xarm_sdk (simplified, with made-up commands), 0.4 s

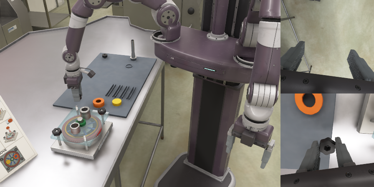R 357 -485 883, 0 -1 -100, 82 57 0, 35. L 377 311 993, 0 0 -100, 0 100 0, 94. Base. Camera 1026 430 1630, -64 -52 -56, -61 79 -3
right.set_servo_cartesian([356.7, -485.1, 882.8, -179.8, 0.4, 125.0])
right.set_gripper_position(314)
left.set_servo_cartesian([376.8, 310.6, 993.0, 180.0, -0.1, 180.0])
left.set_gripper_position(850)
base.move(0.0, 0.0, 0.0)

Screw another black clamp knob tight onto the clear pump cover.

right.set_servo_cartesian([394.8, -444.0, 925.0, -180.0, 0.0, 142.4])
right.set_gripper_position(4)
left.set_servo_cartesian([377.1, 310.8, 992.8, 180.0, -0.1, 180.0])
base.move(-0.2, 0.0, 0.0)
